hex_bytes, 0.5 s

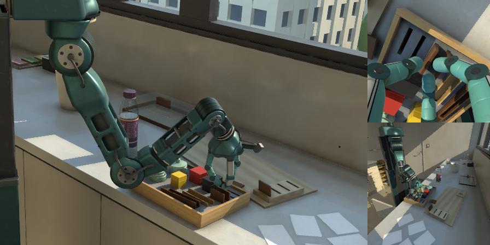R 164 709 1446, 5 100 5, -71 7 -71, 16, tips 0 -18 153, 14 8 152, -14 8 152. Base. Camera 1663, 2 35 94, 100 -7 0

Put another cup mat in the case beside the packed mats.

9623C67B577080892EE1680080080080B80E7FE800800800800800800
